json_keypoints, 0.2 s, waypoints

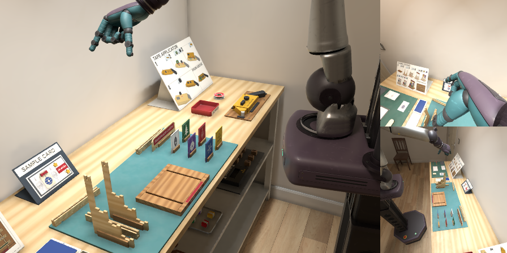R 611 82 535, 10 56 -82, 98 -19 0, 72, tips 15 -12 123, 16 105 124, 6 44 75, -10 41 66, -22 39 60. Base. Camera 159 903 796, 25 -84 -47, -96 -28 -2
{"arm": {"points": [598.1, 14.1, 633.7, 565.3, 90.4, 535.6, 655.7, 73.3, 535.3], "thumb": [15.1, -12.3, 123.0], "index": [15.6, 105.5, 123.8], "middle": [5.9, 44.0, 74.7], "ring": [-10.1, 40.5, 66.2], "little": [-21.5, 39.0, 59.6]}, "base": [0.0, 0.0, 0.000]}

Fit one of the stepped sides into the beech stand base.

{"arm": {"points": [594.6, 18.8, 635.1, 562.5, 94.8, 536.7, 651.9, 77.7, 536.5], "thumb": [14.9, -12.0, 123.1], "index": [15.8, 105.6, 124.2], "middle": [5.8, 43.2, 75.0], "ring": [-10.2, 40.6, 66.1], "little": [-21.0, 39.3, 59.2]}, "base": [-1.6, 1.4, 0.000]}
